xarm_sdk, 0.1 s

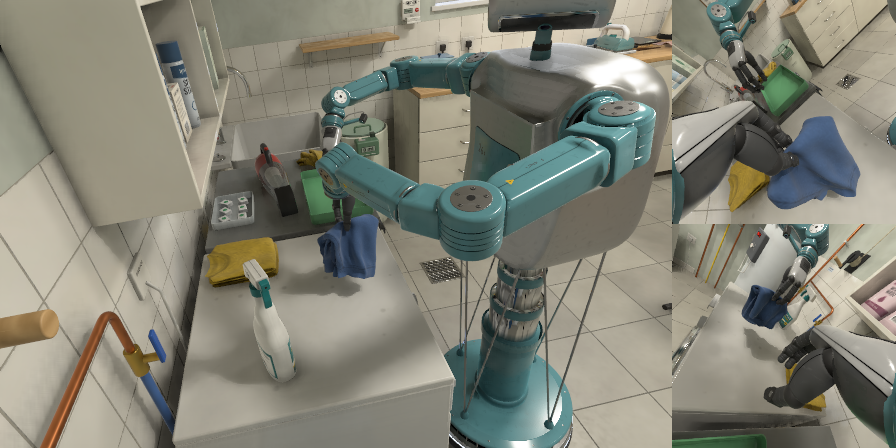R 463 -267 1044, 7 16 -99, 41 89 17, 44, tips 15 18 124, 21 76 125, 4 76 125. L 476 -7 1042, 0 -1 -100, 1 100 -1, 1, tips 15 -32 125, 22 -48 125, 2 -48 125. Base. Camera 579 804 1555, -8 -84 -53, -98 16 -10
right.set_servo_cartesian([462.9, -267.0, 1043.7, 170.2, 0.0, 155.2])
right.set_gripper_position(387)
right.move_thumb(15.3, 17.5, 124.2)
right.move_index(21.4, 76.0, 125.2)
right.move_middle(4.2, 76.4, 125.3)
left.set_servo_cartesian([475.9, -6.5, 1041.7, -179.6, 0.1, 179.5])
left.set_gripper_position(12)
left.move_thumb(14.6, -31.9, 124.7)
left.move_index(21.6, -48.5, 125.1)
left.move_middle(2.1, -48.0, 125.0)
base.move(0.0, 0.0, 0.0)

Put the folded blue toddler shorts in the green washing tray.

right.set_servo_cartesian([462.5, -269.9, 1043.1, 170.0, -0.1, 155.2])
right.move_thumb(15.4, 17.4, 124.2)
right.move_index(21.5, 76.0, 125.1)
right.move_middle(4.2, 76.6, 124.6)
left.set_servo_cartesian([475.5, -9.5, 1042.1, -179.8, 0.1, 179.5])
left.set_gripper_position(2)
left.move_thumb(19.3, -67.3, 109.5)
left.move_index(17.9, -26.5, 113.0)
left.move_middle(5.4, -37.0, 118.8)
base.move(-4.0, -31.1, 0.0)
